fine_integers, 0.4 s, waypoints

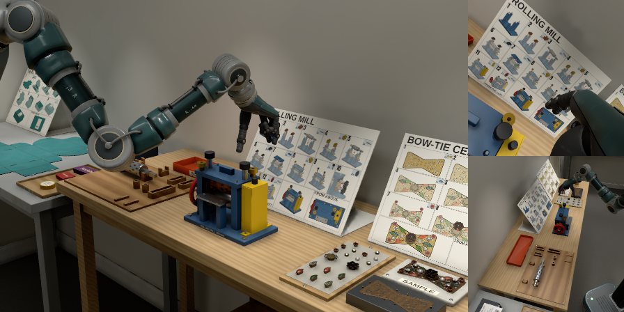R 197 -672 247, 0 0 -100, 80 -61 0, 96, tips 15 -12 123, 23 106 124, 6 106 125, -10 40 66, -22 39 60. Base. Camera -1207 -813 648, 95 13 -29, 14 -99 0
19707,-67215,24749,-28147,-13937,-81,9600,1506,-1228,12299,2327,10555,12429,615,10632,12533,-990,3980,6598,-2153,3938,5988,0,0,0

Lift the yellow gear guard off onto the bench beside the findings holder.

19960,-67249,21636,-28213,-13970,-48,8293,1508,-146,12410,2325,9255,12554,614,9546,12532,-1005,3980,6639,-2137,3946,5988,12,10,0
